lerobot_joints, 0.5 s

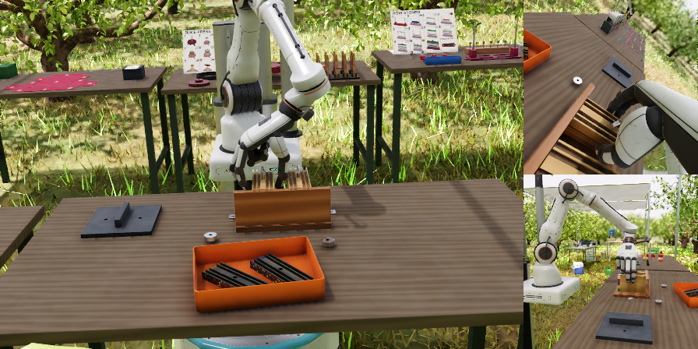R joints -25 15 112 -61 88 104, 522 70 92, 0 0 -100, 2 -100 0, 63, tips 22 24 177, 34 109 178, 9 108 178, -15 60 83, -32 59 75. Torso joints 482. Base. Camera 2033 118 667, -94 -3 -34, -2 100 -5
{"j1.pos": -24.7, "j2.pos": 14.6, "j3.pos": 111.6, "j4.pos": -60.5, "j5.pos": 87.7, "j6.pos": 104.1, "grip.pos": 46, "thumb_x.pos": 21.7, "thumb_y.pos": 24.3, "thumb_z.pos": 176.7, "index_x.pos": 34.0, "index_y.pos": 108.5, "index_z.pos": 178.0, "middle_x.pos": 9.4, "middle_y.pos": 108.5, "middle_z.pos": 178.1, "ring_x.pos": -14.6, "ring_y.pos": 60.4, "ring_z.pos": 82.8, "little_x.pos": -31.8, "little_y.pos": 59.2, "little_z.pos": 75.3, "t1.pos": 482.5, "forward.pos": 0.0, "left.pos": 0.0, "turn_left.pos": 0.0}

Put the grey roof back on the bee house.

{"j1.pos": -24.7, "j2.pos": 12.4, "j3.pos": 110.2, "j4.pos": -61.5, "j5.pos": 91.6, "j6.pos": 100.4, "grip.pos": 47, "thumb_x.pos": 21.8, "thumb_y.pos": 23.5, "thumb_z.pos": 176.7, "index_x.pos": 34.0, "index_y.pos": 109.0, "index_z.pos": 177.9, "middle_x.pos": 9.4, "middle_y.pos": 109.0, "middle_z.pos": 178.1, "ring_x.pos": -14.4, "ring_y.pos": 57.6, "ring_z.pos": 92.7, "little_x.pos": -30.4, "little_y.pos": 56.0, "little_z.pos": 84.1, "t1.pos": 482.5, "forward.pos": -0.1, "left.pos": 0.1, "turn_left.pos": 0.0}
